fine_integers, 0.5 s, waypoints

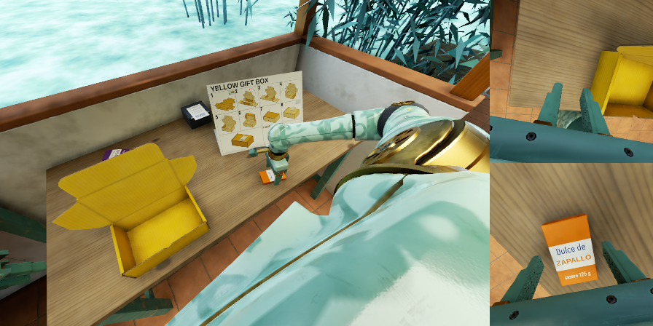R 338 -410 31, 0 0 -100, 89 -45 0, 81. L 458 267 175, 14 -26 -96, -12 -96 25, 26. Base. Head -42 52. Camera 108 -50 628, 46 -41 -79, -67 -74 0
33823,-40965,3078,26782,16414,38,8145,45829,26734,17455,28719,-1408,2213,2619,0,0,0,-7329,9086

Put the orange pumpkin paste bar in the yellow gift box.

33827,-40922,1003,26807,16311,60,8145,45834,26735,17441,28718,-1410,2212,2619,2,-2,-1,-7310,9088
